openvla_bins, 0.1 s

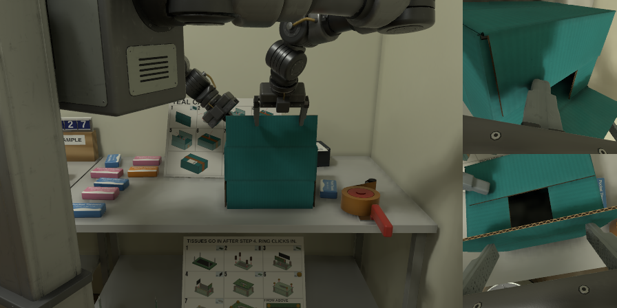R 130 -91 1114, 1 61 79, 100 0 -1, 110. L 35 -68 1267, 70 71 2, 66 -64 -39, 0. Base. Camera 517, -1 -96 -30

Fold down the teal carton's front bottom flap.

128 128 141 128 128 128 254 128 128 128 128 128 128 0 128 128 128
